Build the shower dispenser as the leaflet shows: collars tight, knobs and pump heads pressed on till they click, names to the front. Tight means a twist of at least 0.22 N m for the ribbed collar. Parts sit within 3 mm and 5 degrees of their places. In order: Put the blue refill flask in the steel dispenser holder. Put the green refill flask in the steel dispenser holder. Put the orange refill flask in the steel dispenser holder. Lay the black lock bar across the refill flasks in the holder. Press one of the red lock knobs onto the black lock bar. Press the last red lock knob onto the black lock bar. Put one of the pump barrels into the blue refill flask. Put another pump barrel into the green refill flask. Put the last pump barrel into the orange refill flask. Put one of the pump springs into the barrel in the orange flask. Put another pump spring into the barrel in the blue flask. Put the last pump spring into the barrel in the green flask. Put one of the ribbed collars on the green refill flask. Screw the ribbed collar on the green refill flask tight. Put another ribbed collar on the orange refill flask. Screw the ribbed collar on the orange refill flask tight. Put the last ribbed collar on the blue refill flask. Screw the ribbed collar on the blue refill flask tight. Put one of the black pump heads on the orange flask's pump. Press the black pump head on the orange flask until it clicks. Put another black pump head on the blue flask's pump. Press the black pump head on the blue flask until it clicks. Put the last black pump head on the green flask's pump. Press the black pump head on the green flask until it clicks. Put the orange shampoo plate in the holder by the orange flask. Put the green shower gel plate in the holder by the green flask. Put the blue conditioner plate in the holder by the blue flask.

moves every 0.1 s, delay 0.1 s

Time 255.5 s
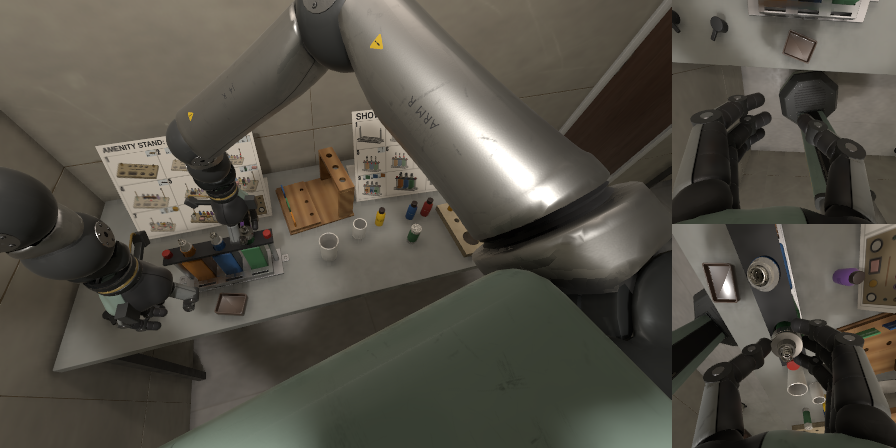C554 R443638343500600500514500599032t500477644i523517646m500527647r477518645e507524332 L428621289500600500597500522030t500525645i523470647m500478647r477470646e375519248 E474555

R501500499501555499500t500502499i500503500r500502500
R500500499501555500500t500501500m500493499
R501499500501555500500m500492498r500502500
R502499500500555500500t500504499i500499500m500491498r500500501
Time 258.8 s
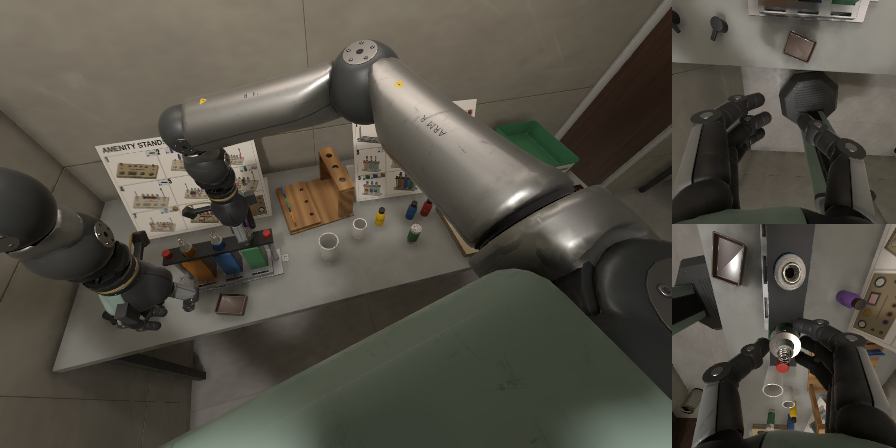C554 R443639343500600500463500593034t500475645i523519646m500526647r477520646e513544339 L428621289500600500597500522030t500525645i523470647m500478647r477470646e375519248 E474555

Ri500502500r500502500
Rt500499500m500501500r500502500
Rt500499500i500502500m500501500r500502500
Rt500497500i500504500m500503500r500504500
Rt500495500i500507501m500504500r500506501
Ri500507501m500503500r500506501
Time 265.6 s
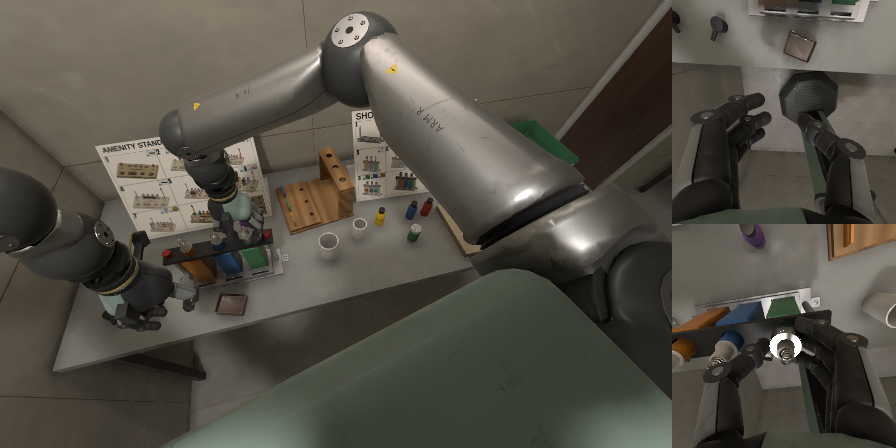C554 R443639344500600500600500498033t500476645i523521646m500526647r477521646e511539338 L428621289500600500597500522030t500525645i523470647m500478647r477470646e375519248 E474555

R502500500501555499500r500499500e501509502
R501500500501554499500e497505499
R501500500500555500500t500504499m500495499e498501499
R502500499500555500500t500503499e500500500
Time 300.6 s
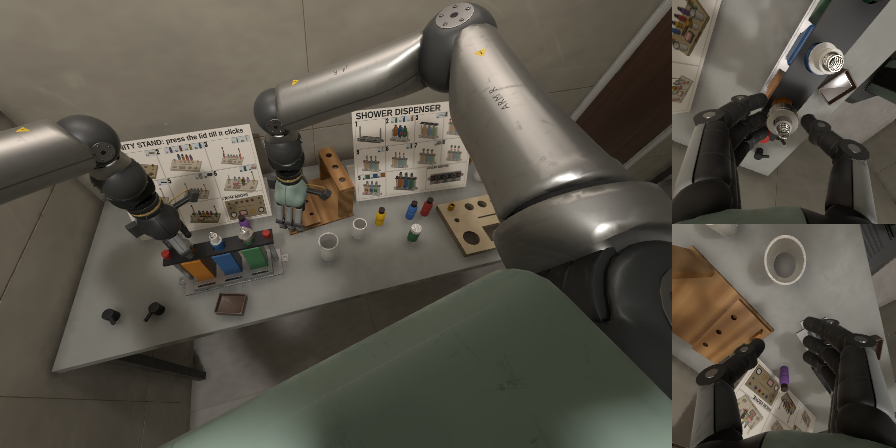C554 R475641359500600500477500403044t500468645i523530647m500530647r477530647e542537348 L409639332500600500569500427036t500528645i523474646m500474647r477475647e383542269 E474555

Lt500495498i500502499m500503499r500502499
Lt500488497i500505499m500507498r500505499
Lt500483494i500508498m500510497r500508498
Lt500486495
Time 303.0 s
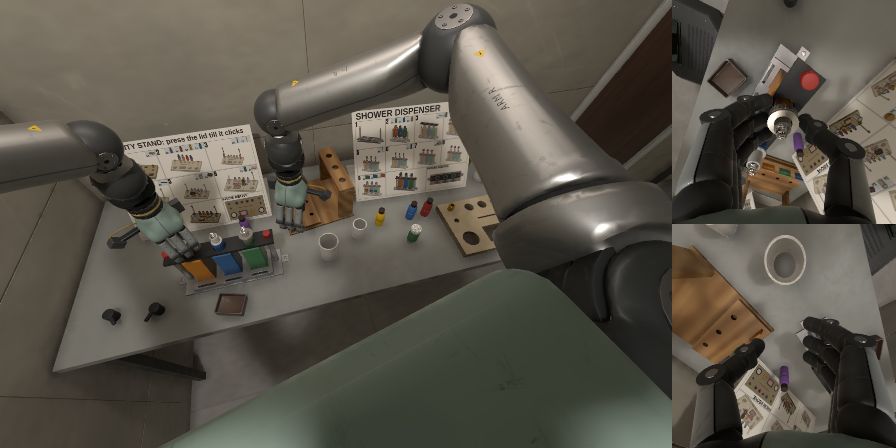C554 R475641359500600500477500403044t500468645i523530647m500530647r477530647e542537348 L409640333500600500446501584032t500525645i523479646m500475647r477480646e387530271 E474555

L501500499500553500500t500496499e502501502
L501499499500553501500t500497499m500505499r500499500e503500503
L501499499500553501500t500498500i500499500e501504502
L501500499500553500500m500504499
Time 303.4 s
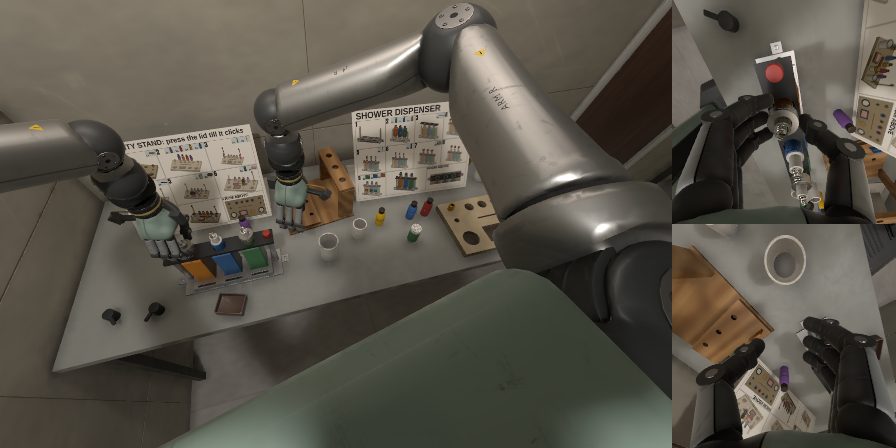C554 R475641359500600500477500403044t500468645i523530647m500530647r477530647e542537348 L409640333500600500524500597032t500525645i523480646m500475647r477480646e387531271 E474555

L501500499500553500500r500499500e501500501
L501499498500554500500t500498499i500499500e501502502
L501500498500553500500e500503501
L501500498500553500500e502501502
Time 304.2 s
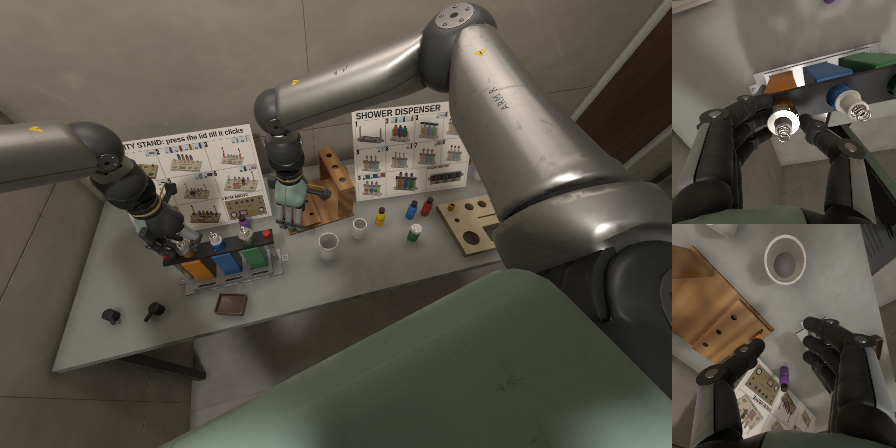C554 R475641359500600500477500403044t500468645i523530647m500530647r477530647e542537348 L409640333500600500596500474032t500525645i523479646m500475647r477480646e389528271 E474555

L501499499500531500500t500495499i500501500
L501499499500511500500t500497499m500505499
Lt500498499i500499500
L500499499r500499500
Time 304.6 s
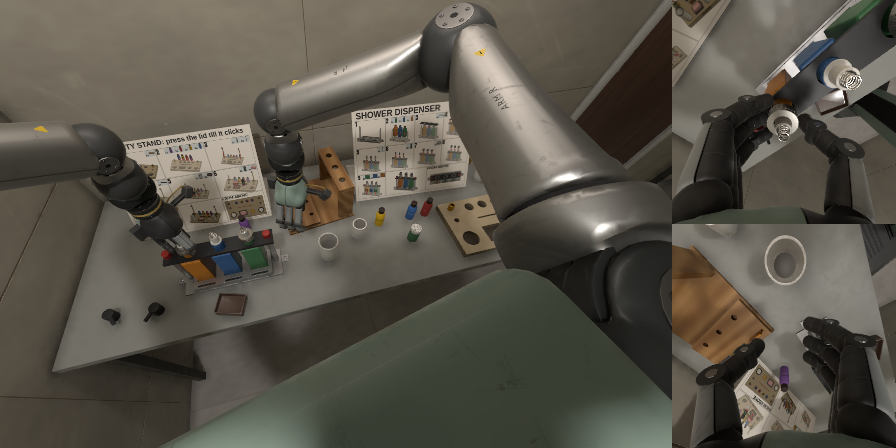C554 R475641359500600500477500403044t500468645i523530647m500530647r477530647e542537348 L409640333500600500585500448032t500525645i523479646m500475648r477480646e390526272 E474555

Lt500499500
Li500499500m500504499
Lt500499500m500502499
Lt500499500i500501500m500499500r500501500
Lt500500499i500499500r500500499
Lt500501500m500499500r500499500
Li500498500m500499500r500498500
Lt500502500i500498500m500499500
Lt500505500i500495500m500496500r500494500
Li500494500r500493500
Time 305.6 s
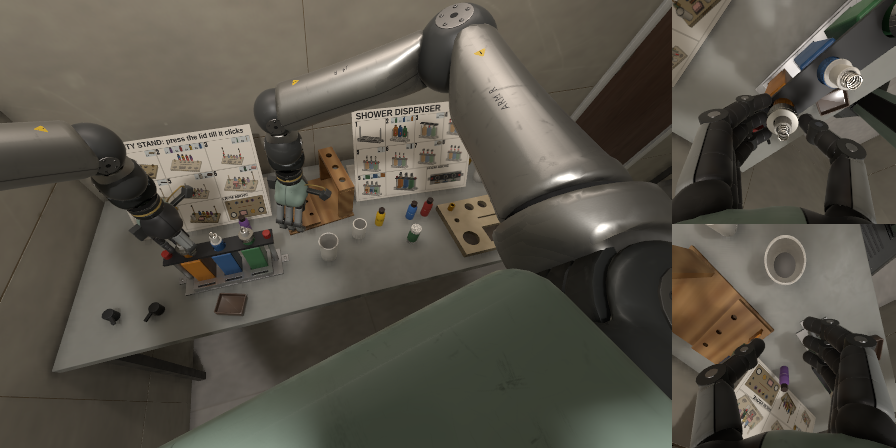C554 R475641359500600500477500403044t500468645i523530647m500530647r477530647e542537348 L409640333500600500585500448037t500527645i523477646m500473648r477478646e390526272 E474555

Lm500497499r500494500
Li500497500m500500499
hold
Lr500499500
hold
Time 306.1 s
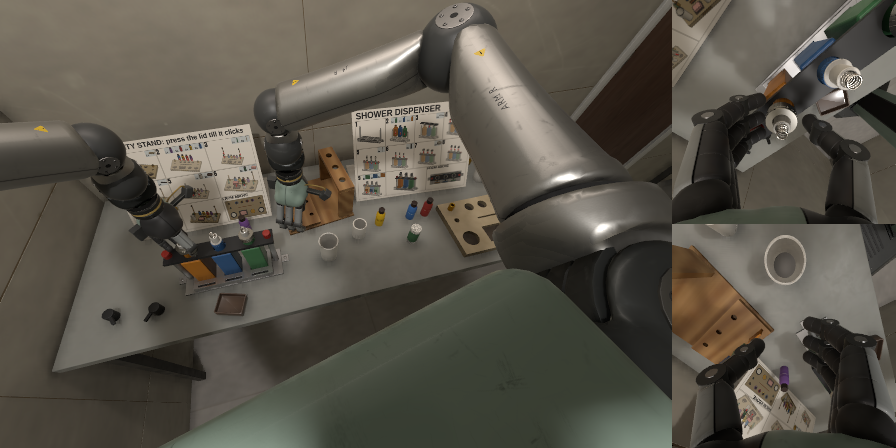C554 R475641359500600500477500403044t500468645i523530647m500530647r477530647e542537348 L409640333500600500585500448043t500531645i523471646m500470647r477471646e390526272 E474555

hold
L501498499500488500500
L501497499500466500500
L500497499501452500500
L500498499501448500500
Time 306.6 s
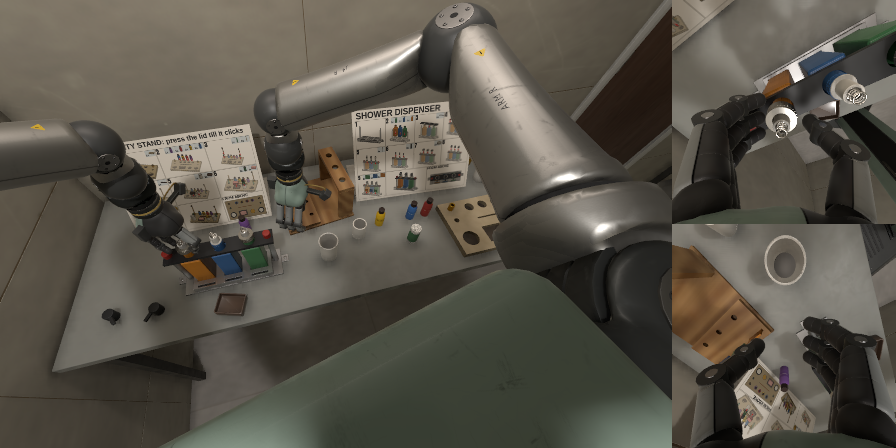C555 R475641359500600500477500403044t500468645i523530647m500530647r477530647e542537348 L409639333500600500599500488043t500531645i523471646m500470647r477471646e388529271 E474555

L500499499500447500500
L501500499500447499500
L501500499500448500500
L500499499500447500500
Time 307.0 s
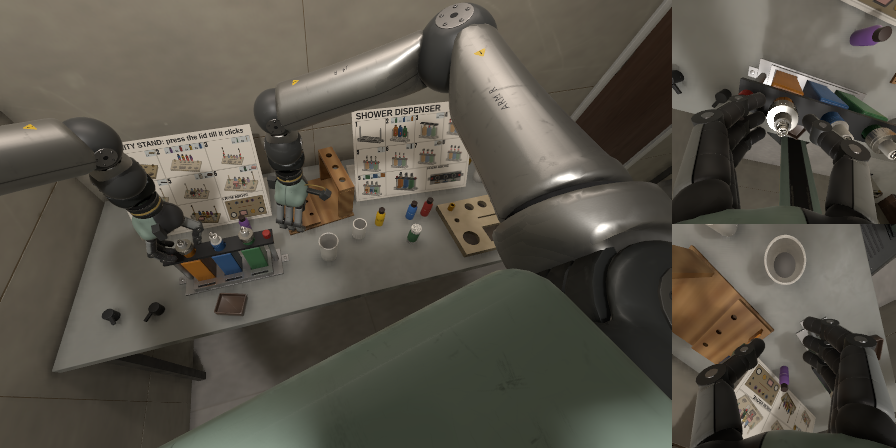C554 R475641359500600500477500403044t500468645i523530647m500530647r477530647e542537348 L409639333500600500577500563043t500531645i523471646m500470647r477471646e385535270 E474555

L500499500501447500500
L501499499500447500500
L500499499500447500500e501505502
L500500499500447500500e502499502
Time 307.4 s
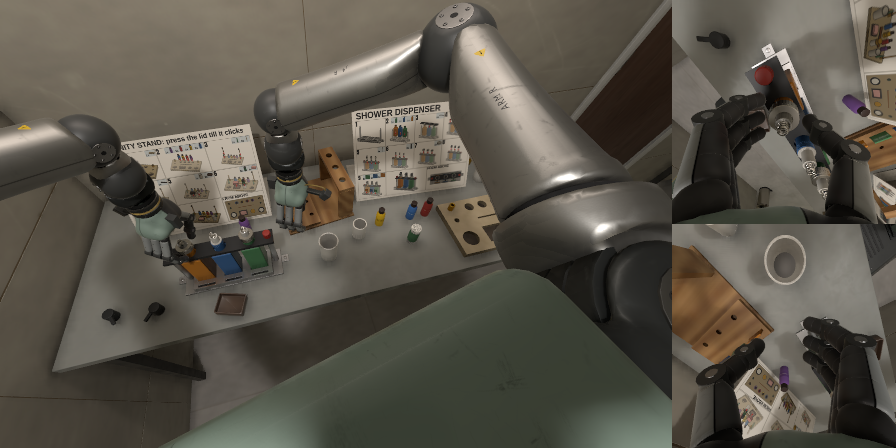C554 R475641359500600500477500403044t500468645i523530647m500530647r477530647e542537348 L409639333500600500508500600043t500531645i523471646m500470647r477471646e384539269 E474555

L500499499500447500500
L501499499500447500500e501503502
L500499498500447500500e502499502
L500499499501448500500e502499502
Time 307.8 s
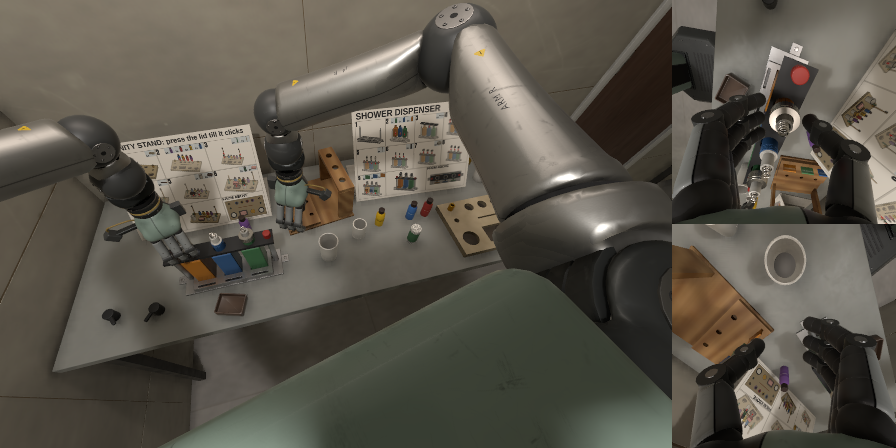C554 R475641359500600500477500403044t500468645i523530647m500530647r477530647e542537348 L409639333500600500434500575043t500531645i523471646m500470647r477471646e384539269 E474555

L500499498500447500500
L501498498500447500500e502499502
L501500498500447500500
L501499499501447500500e502499502
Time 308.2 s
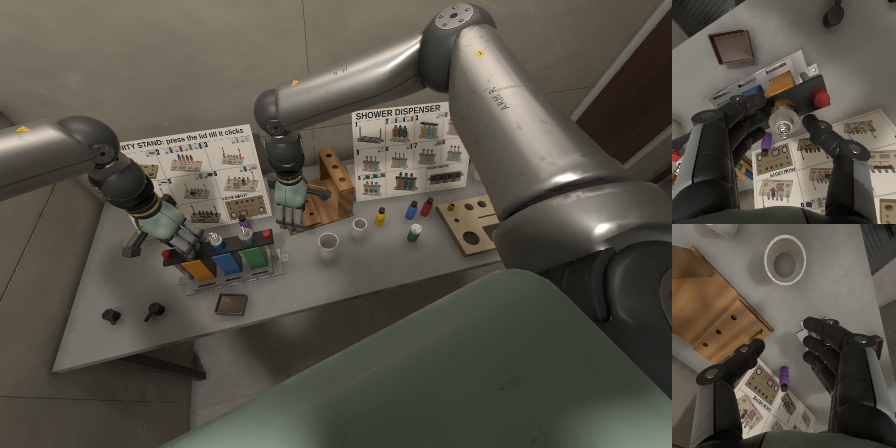C554 R475641359500600500477500403044t500468645i523530647m500530647r477530647e542537348 L409639333500600500400500505043t500531645i523471646m500470647r477471646e383539269 E474555

L500500498500447500500e502498502
L501499499500447500500e501502502
L501499498500447500500e501503502
L501499498500448500500e502500502
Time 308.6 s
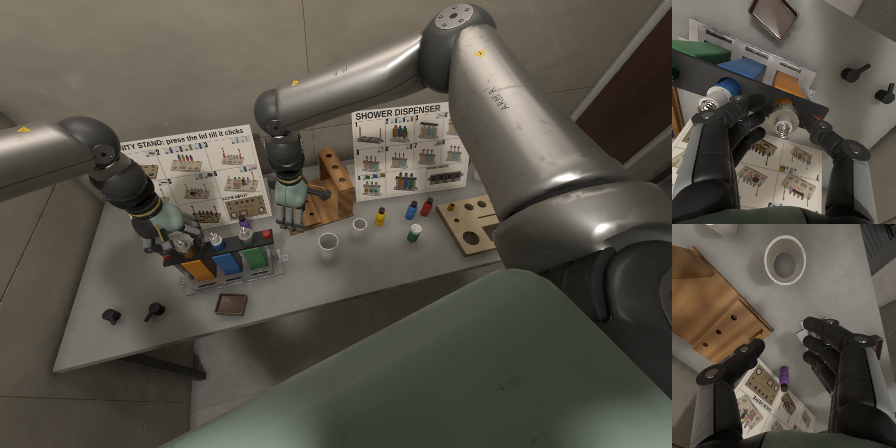C554 R475642359500600500477500403044t500468645i523530647m500530647r477530647e542537348 L408640333500600500427500432043t500531645i523471646m500470647r477471646e383540269 E474555

L501499498500447500500e502500502
L501499499501447500500e501502501
L501499499501446500500e502499502
L501499499500447500500
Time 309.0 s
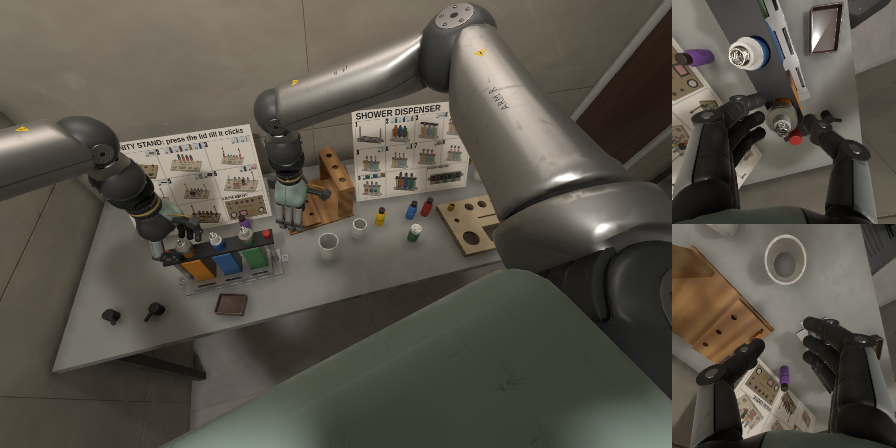C555 R475641359500600500477500403044t500468645i523530647m500530647r477530647e542537348 L409639332500600500498500400043t500531645i523471646m500470647r477471646e383539269 E474555

L502499499500447500500
L502503498500447500500e498513500
L501502499501459500500
L500501500501480500500
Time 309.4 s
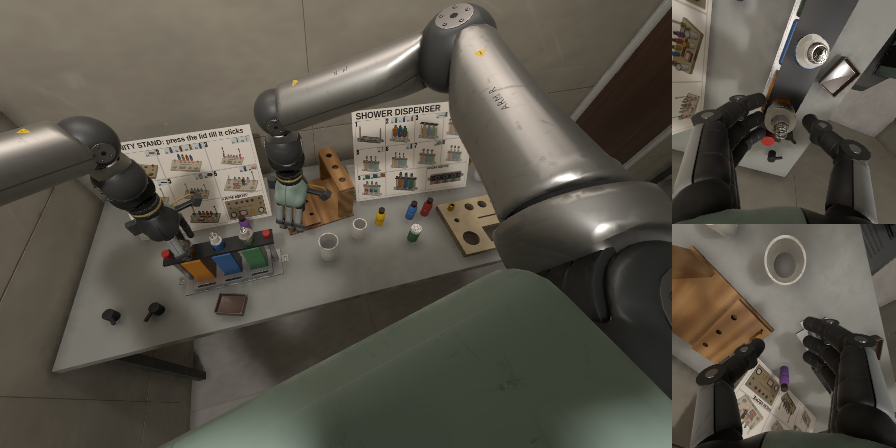C555 R475641359500600500477500403044t500468645i523530647m500530647r477530647e542537348 L409640332500600500565500424043t500531645i523471646m500470647r477471646e383543268 E474555

L501500499500495500500
hold
hold
Lt500496500i500503500m500504500r500503500
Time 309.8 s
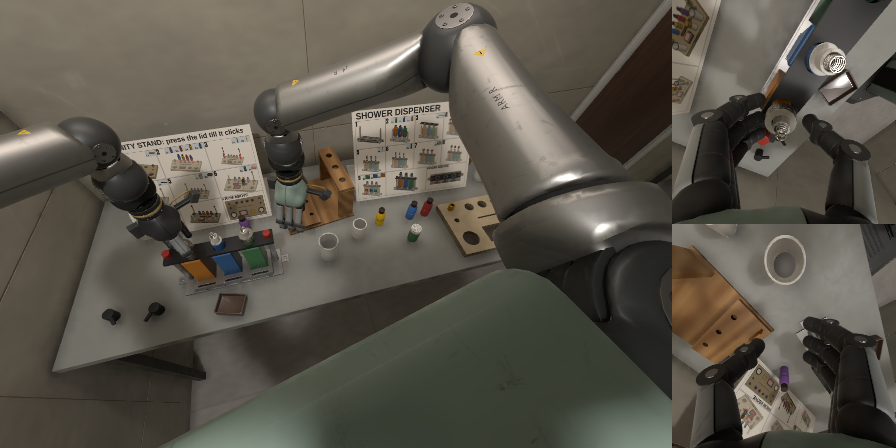C554 R475641359500600500477500403044t500468645i523530647m500530647r477530647e542537348 L409640333500600500569500427043t500531645i523471646m500470647r477471646e383544268 E474555

Lt500494500i500505500m500505500r500504500
Lm500505500r500504500
Lt500495500i500505500m500505500r500504500
Lt500498499i500499500m500501500r500499500
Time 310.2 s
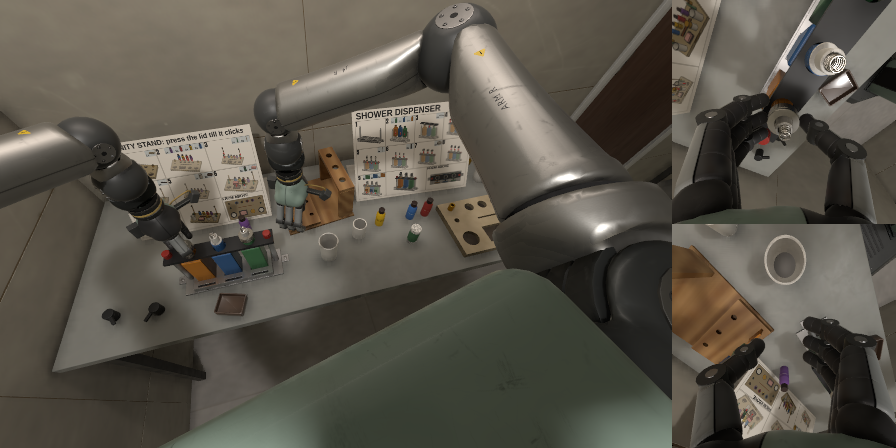C554 R475641359500600500477500403044t500468645i523530647m500530647r477530647e542537348 L409640333500600500568500427034t500526645i523476646m500474647r477475646e383544268 E474555

Lt500492498i500502500m500504499r500502500
Lt500486496i500505499m500508498r500505499
Lt500485495i500507498m500509497r500507498
Li500506498m500512497r500506498
Lt500492498m500511498r500503500
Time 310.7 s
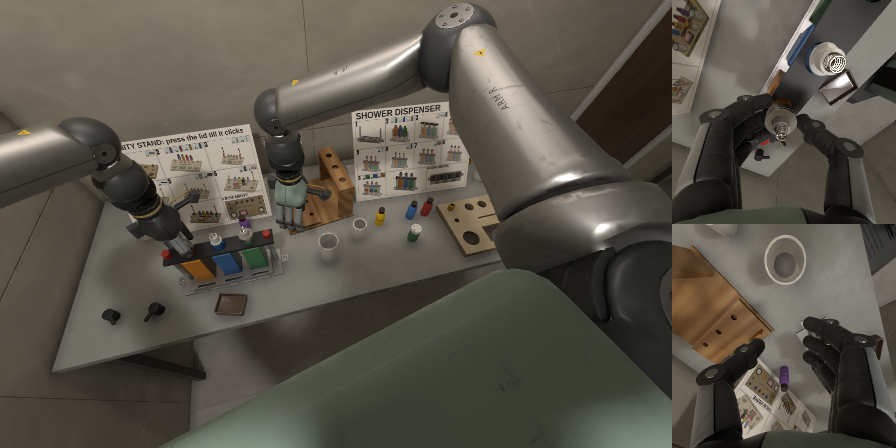C555 R475641359500600500477500403044t500468645i523530647m500530647r477530647e542537348 L409640333500600500568500427032t500521644i523481645m500471647r477480645e383544268 E474555

L500498498500512500500t500495499i500500501m500511498r500500501
L500498498500533500500t500496499i500499501m500510498r500499501
L500498499500548500500t500497499i500498501m500509498r500498500e505488504
L501499499500552500500t500498500i500498501m500508499r500498501
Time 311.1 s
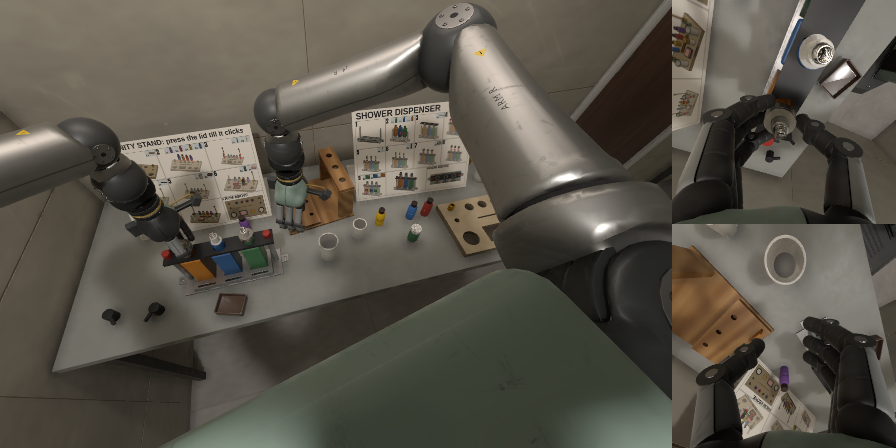C554 R475641359500600500477500403044t500468645i523530647m500530647r477530647e542537348 L409640332500600500541500409033t500522645i523482645m500471647r477481646e383541269 E474555

L500499499500553500500t500499500i500497501m500507499r500497501
L500499499499554500500
L500499500499553500500t500499499i500498500r500498500e507489506
L500499500500553500500
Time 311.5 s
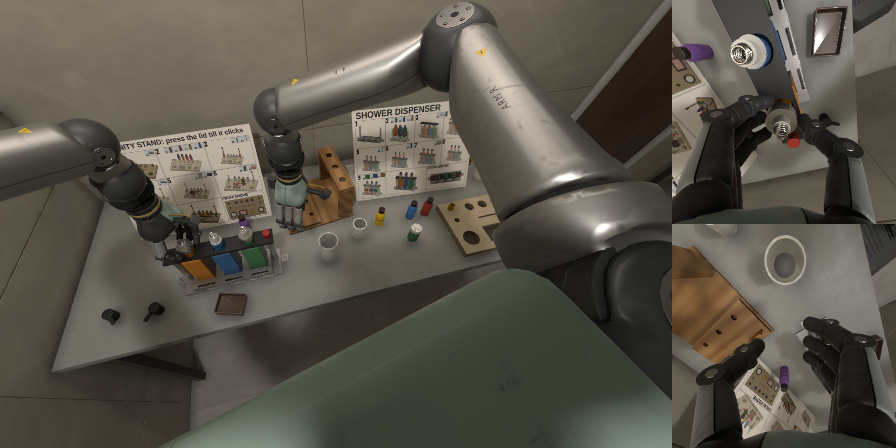C554 R475641359500600500477500403044t500468645i523530647m500530647r477530647e542537348 L409640332500600500463500407034t500524645i523479646m500472647r477478646e385536270 E474555

L500499499500553500500i500499500m500505499e507486504
L500499499500553500500t500497499m500506498
L500498499500553500500t500494499i500501500m500507498r500501500
L501499499500552501500t500493498i500502499m500508498r500502499e504499504
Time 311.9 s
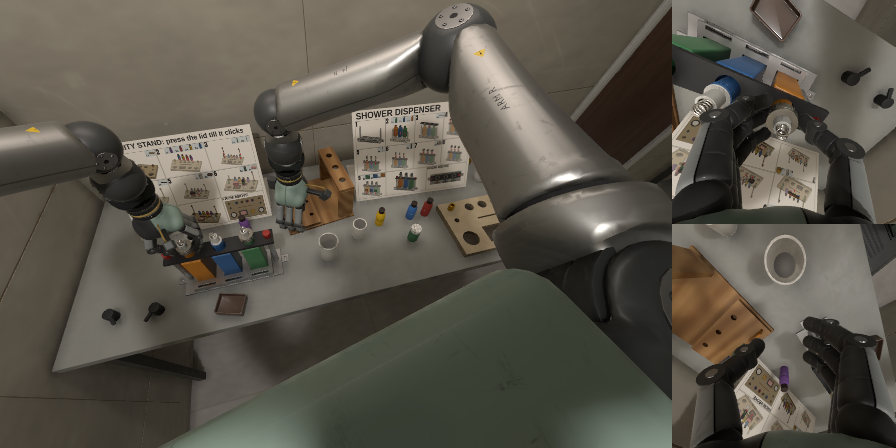C555 R475641359500600500477500403044t500468645i523530647m500530647r477530647e542537348 L408640333500600500408500462034t500525645i523478646m500474647r477477646e387530271 E474555

L501499500500553501500e501504502
L500499500500553500500i500501500
L501499499500553500500e502500502
L501499499500554500500e502502503
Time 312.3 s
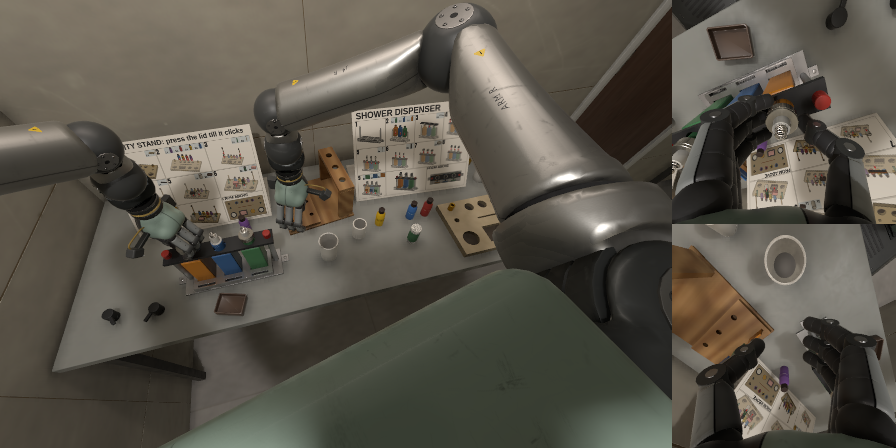C555 R475641359500600500477500403044t500468645i523530647m500530647r477530647e542537348 L408640333500600500408500539033t500524645i523480646m500473647r477479645e387530271 E474555

L501499499500553500500e501503502
L501499499500553500500t500495499r500500501
L501499499500553501500e502501502
L502499499500554501500m500507498e501504502
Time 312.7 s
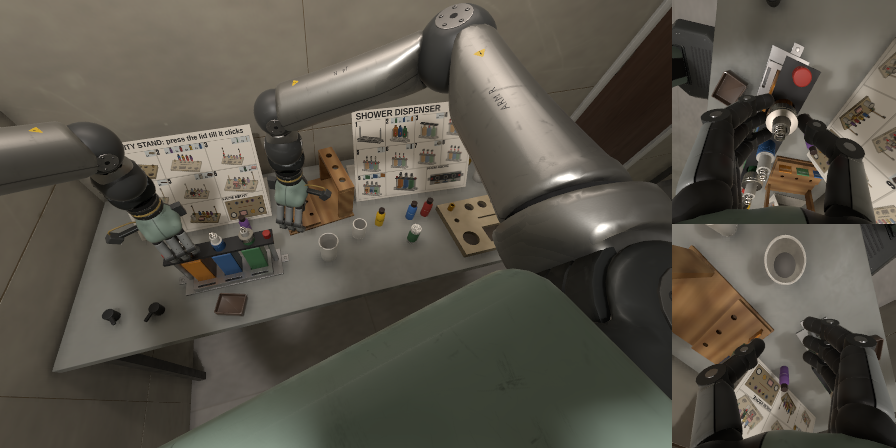C554 R475641359500600500477500403044t500468645i523530647m500530647r477530647e542537348 L408641333500600500465500594033t500524645i523480646m500473647r477479646e388530271 E474555

L501499499500553500500t500495499e502503503
L501499499500553500500t500496499i500499500m500506499e502500502
L501499499500553500500r500499500e502500502
L501499498500553501500t500497499e501504502
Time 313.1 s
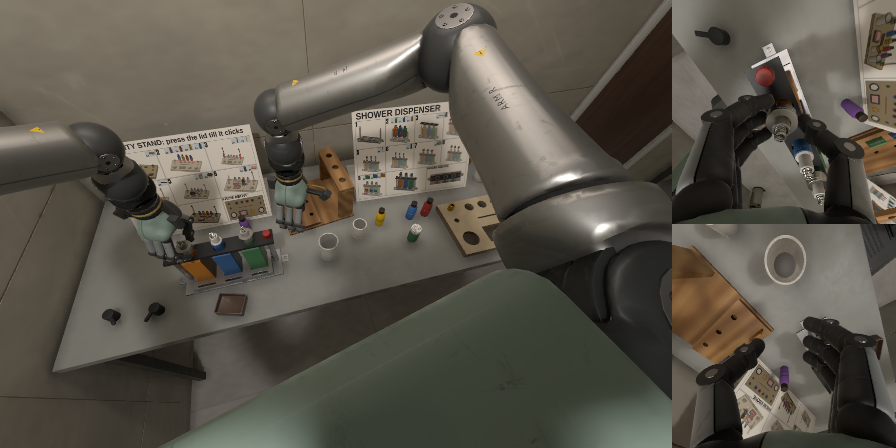C554 R475641359500600500477500403044t500468645i523530647m500530647r477530647e542537348 L409641333500600500543500590033t500524645i523480646m500473647r477479646e388530271 E474555

L501499498500552501500
L501499498499553500500e502503503
L501499499500554500500m500507498
L501500498500553500500
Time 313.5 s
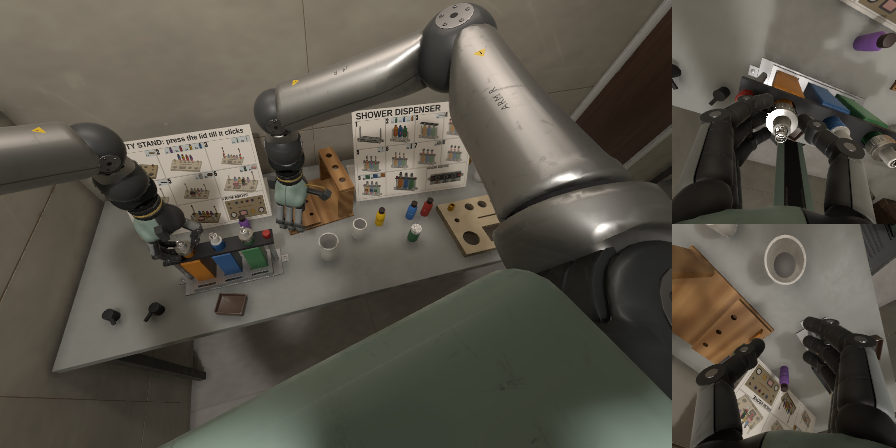C555 R475641359500600500477500403044t500468645i523530647m500530647r477530647e542537348 L409641333500600500595500532033t500524645i523479646m500473647r477478646e388530271 E474555

L501499498500553500500t500496499m500507498
L500499499500553500500t500495499
L500499499500541500500i500501500r500501500
L500499499500520501500
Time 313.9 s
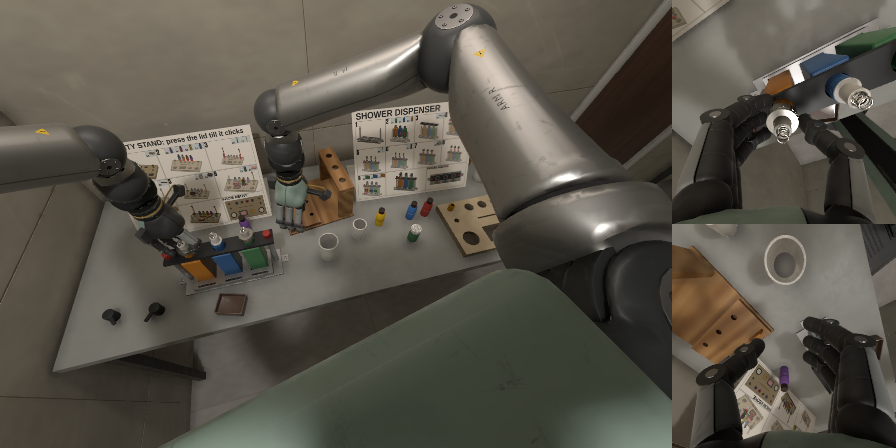C554 R475641359500600500477500403044t500468645i523530647m500530647r477530647e542537348 L409641333500600500590500456033t500524645i523479646m500474647r477478646e391526272 E474555

hold
L501498499500500500500
hold
Lt500496499i500499500m500506499r500499500
hold
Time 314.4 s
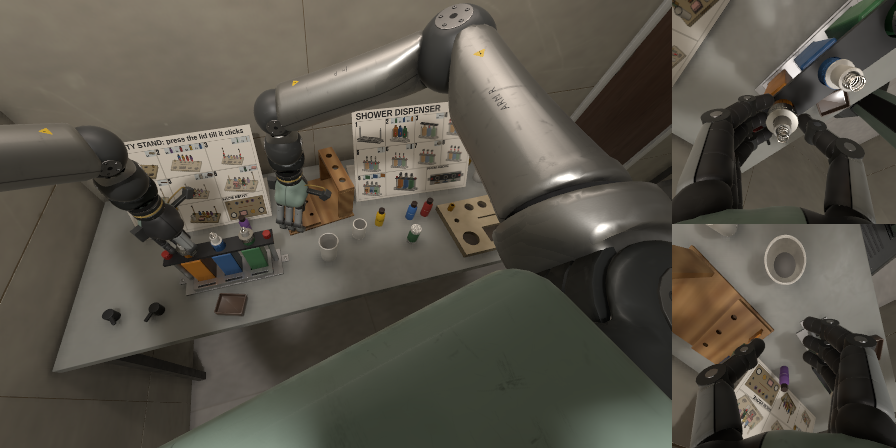C554 R475641359500600500477500403044t500468645i523530647m500530647r477530647e542537348 L409641333500600500586500448035t500525646i523479646m500473647r477478646e391525273 E474555

Lt500498500m500503500
Lt500500501i500501500m500501500r500501500
Lt500501500i500501500m500500499r500501500
Li500499500m500499500r500499500
Lt500501499i500498500r500498500
Lt500501500i500497500m500499500r500497500
Lt500505500i500494500m500496500r500494500
Lt500506500i500493500r500494500
Lm500497499
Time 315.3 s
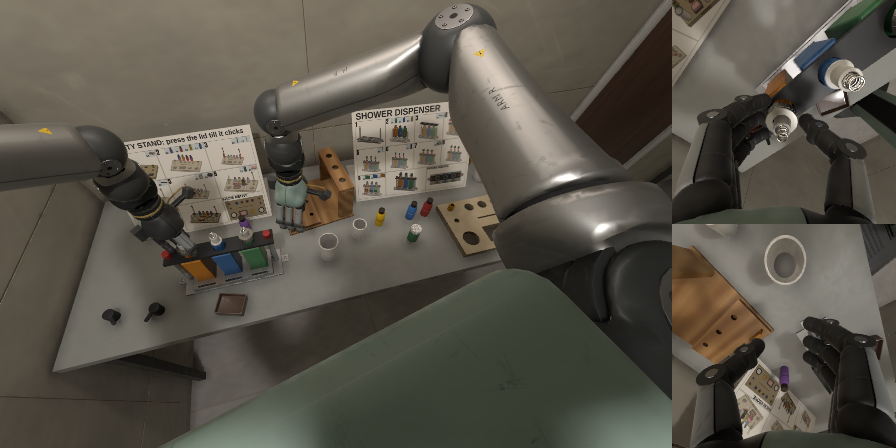C554 R475641359500600500477500403044t500468645i523530647m500530647r477530647e542537348 L409641333500600500586500448042t500529645i523474646m500469647r477473646e391525273 E474555

Lm500500499
hold
Lm500502500r500499500
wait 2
L500498499500488500500
L500496499500467500500
